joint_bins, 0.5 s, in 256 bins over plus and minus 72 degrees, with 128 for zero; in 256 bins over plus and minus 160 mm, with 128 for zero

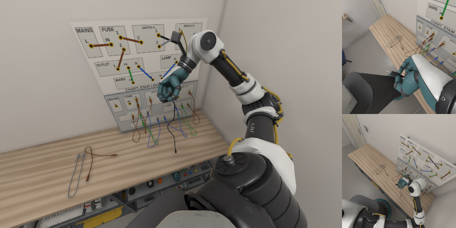R joints 36 76 120 125 -96 52, 323 -265 488, -52 55 -65, 85 32 -42, 1, tips 18 35 107, 19 55 108, 6 45 63, -10 43 56, -22 42 51. Torso joints 462. Base. Head -40 43. Camera 54 -59 749, 56 -47 -68, -64 -77 0

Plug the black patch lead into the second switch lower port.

132 117 145 91 116 179 0 128 128 128 128 128 128 128 128 128 128 128 128 128 128 128 128 128 128 128 128 128
